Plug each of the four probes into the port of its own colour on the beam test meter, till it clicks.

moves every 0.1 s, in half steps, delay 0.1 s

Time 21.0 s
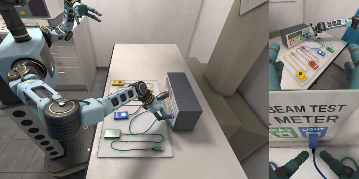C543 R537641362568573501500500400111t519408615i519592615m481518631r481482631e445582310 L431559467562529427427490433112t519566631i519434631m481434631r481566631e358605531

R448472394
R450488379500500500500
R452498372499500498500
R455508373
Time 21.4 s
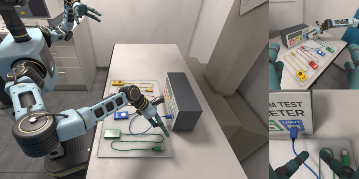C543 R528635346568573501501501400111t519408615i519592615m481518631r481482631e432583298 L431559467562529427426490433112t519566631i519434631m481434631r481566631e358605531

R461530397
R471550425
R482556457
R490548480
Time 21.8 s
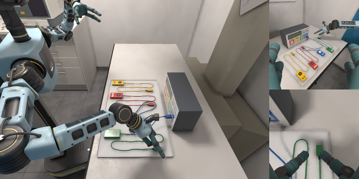C543 R522639328569573501501500400111t519408615i519592615m481518631r481482631e418587290 L431559467562529427427490433112t519566631i519434631m481434631r481566631e358605531

R494530493
R498512499
hold
hold
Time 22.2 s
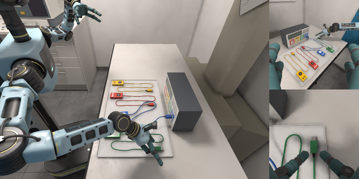C543 R521646325569573501501500400111t519408615i519592615m481518631r481482631e417587290 L431559467562529427427490433112t519566631i519434631m481434631r481566631e358605531

hold
R498514501499498498500
R498530501
R498544501
R498548501
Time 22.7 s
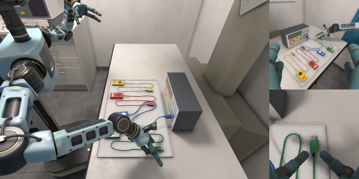C543 R521648325569572501501500400111t519408615i519592615m481518631r481482631e418587290 L431559467562529427427490433112t519566631i519434631m481434631r481566631e358605531

R496538501
R496524501
R498510501
hold
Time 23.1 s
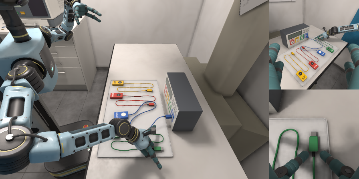C543 R521655325569572501501500400111t519408615i519592615m481518631r481482631e420587291 L431559467562529427427490433112t519566631i519434631m481434631r481566631e358605531

hold
hold
Rm500488499r500511499
hold
Rr500510499
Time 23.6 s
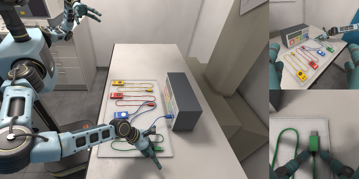C543 R521656325569572501501500400111t519408615i519592615m481517631r481483631e420587291 L431559467562529427427490433112t519566631i519434631m481434631r481566631e358605531

Rm500495499
Rm500497499r500504500
Rm500495498r500506499
Rm500493497r500509498
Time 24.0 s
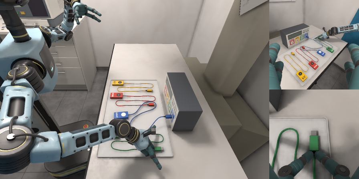C543 R521656325569572501501500400111t519408615i519592615m481508631r481491631e420587291 L431559467562529427427490433112t519566631i519434631m481434631r481566631e358605531

Rm500492496r500511496
R498500499m500490496r500512495
Rm500488494r500513493
hold
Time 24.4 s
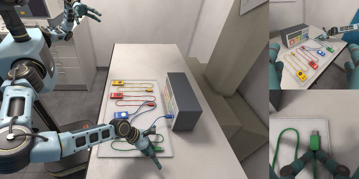C543 R521656325569572501502500400111t519408615i519592615m481509631r481492632e420587291 L431559467562529427427490433112t519566631i519434631m481434631r481566631e358605531

hold
R498486501
R498468501
R498440501
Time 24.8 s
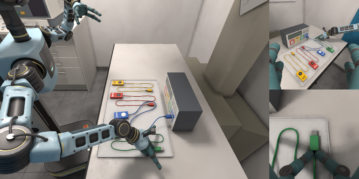C543 R521655325569572501501500400111t519408615i519592615m481509631r481492631e420587291 L431559467562529427427490433112t519566631i519434631m481434631r481566631e358605531

R500418506
R501410527
R507414554
R511440584
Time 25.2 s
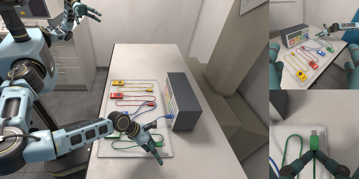C543 R521643326569572501501500400111t519408615i519592615m481509631r481492631e417587290 L431559467562529427427490433112t519566631i519434631m481434631r481566631e358605531

R515466606
R516488618e580482540 Le502500499
R517496622
R516496620
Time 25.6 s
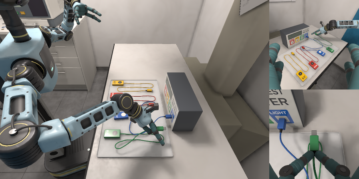C543 R524636343569572501501500400111t519408615i519592615m481509631r481492631e427585294 L431559467562529428427490433112t519566631i519434631m481434631r481566631e358605531

R514498620500498500500
R514502620
R516506618e576480581
R521520598e564488576
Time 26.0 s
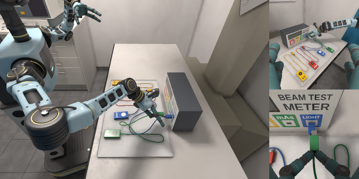C543 R527636364569572501502500400111t519408615i519592615m481509631r481492631e441581305 L431559467562529428427490433112t519566631i519434631m481434631r481566631e358605531

R522532573500500500500
R518536543
R512532520
R505518505
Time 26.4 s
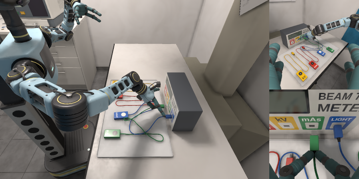C543 R531641378569573501502499400111t519408615i519592615m481509631r481492631e451580317 L431559467562529428427490433112t519566631i519434631m481434631r481566631e358605531

R502508499
hold
hold
hold
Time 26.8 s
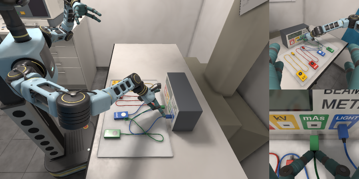C543 R532644379569573501502500400111t519408615i519592615m481509631r481492631e452581318 L431559467562529427427490433112t519566631i519434631m481434631r481566631e358605531

R506498500500502500500
R515498500
R516498500
R516498500500502500500
R512498499
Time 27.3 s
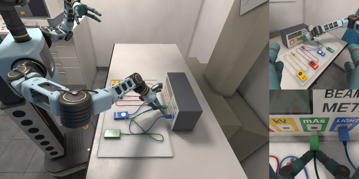C543 R534644379569573500501499400111t519408615i519592615m481509631r481492631e452581320 L431559467562529427427490433112t519566631i519434631m481434631r481566631e358605531

R512498499
R510498499
R512498499
R515498500m500496499r500502499
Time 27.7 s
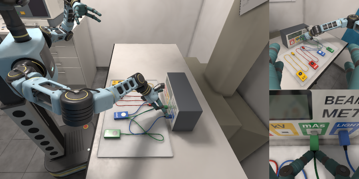C543 R536643379568573500500499400111t519408615i519592615m481509631r481492631e453581321 L431559467562529427427490433112t519566631i519434631m481434631r481566631e358605531

R516500500m500494498r500503498
R516502500m500491497r500505497
R518502499m500489496r500506497
R520504499m500488495r500509496
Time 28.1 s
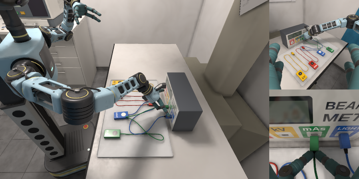C543 R538643379568573500500499400111t519408615i519592615m481508631r481491631e454582322 L431559467562529427427490433112t519566631i519434631m481434631r481566631e359605531

R522504498501500498500m500487495r500511496
R522504498
R514502498
R508500500m500497499r500505499
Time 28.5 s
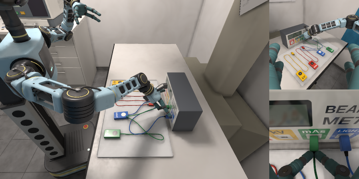C543 R539644379568574500500500400111t519408615i519592615m481508631r481491630e454582323 L430559467562529427427490433112t519566631i519434631m481434631r481566631e359605531

R502500499m500495498r500507499
R496500499m500493497r500509498
R491498498m500490496r500510497
R491500498m500487495r500510496
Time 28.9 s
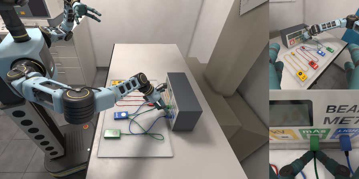C543 R539643379568573500500500400111t519408615i519592615m481509631r481492631e454582323 L431559467562529427427490433112t519566631i519434631m481434631r481566631e359605531

Rm500484494r500511495
hold
hold
hold
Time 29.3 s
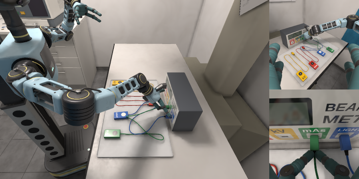C543 R538643379569572500500500400111t519408615i519592615m481509632r481492632e454582322 L431559467562529427427490433112t519566631i519434631m481434631r481566631e358605531

hold
Rm500513500r500487500
Rm500510498r500490498
hold
R498498499m500508499r500492499
Rm500503501r500497501
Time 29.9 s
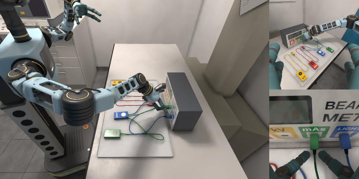C543 R538644379569573500500500400111t519408615i519592615m481516631r481484631e454582322 L431559467562529427427490433112t519566631i519434631m481434631r481566631e358605531

Rm500501501r500499501
Rm500499501r500501501
hold
hold
R488482501
